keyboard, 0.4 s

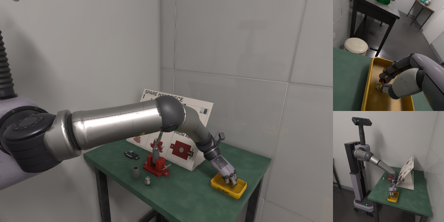R 244 486 617, 34 93 16, 43 0 -90, 8, tips 13 27 104, 19 46 106, 5 48 105, -8 36 47. Camera 509, 0 32 95, 100 -1 0

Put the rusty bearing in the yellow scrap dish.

> d1 f1 x8
